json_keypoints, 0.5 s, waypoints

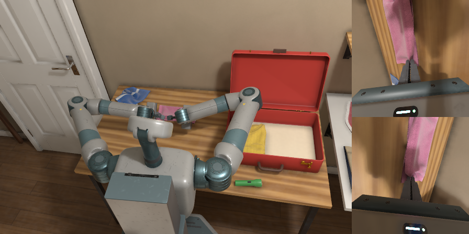R 605 -59 788, 66 -5 -75, 75 -6 66, 2. L 621 147 788, 66 -5 -75, -75 6 -66, 3. Base. Camera -574 -287 2050, 67 18 -72, 15 -98 -11
{"right": {"points": [525.7, -52.8, 878.2, 596.9, -58.7, 781.1, 613.4, -59.9, 795.8]}, "left": {"points": [541.1, 153.0, 877.4, 611.8, 148.1, 779.9, 629.3, 146.7, 795.5]}, "base": [0.0, 0.0, 0.000]}

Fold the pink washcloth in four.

{"right": {"points": [524.5, -53.4, 880.5, 596.8, -59.7, 784.3, 612.3, -60.8, 798.4]}, "left": {"points": [539.5, 152.9, 875.8, 611.6, 147.8, 779.4, 627.9, 146.6, 794.1]}, "base": [0.3, 0.8, 0.000]}
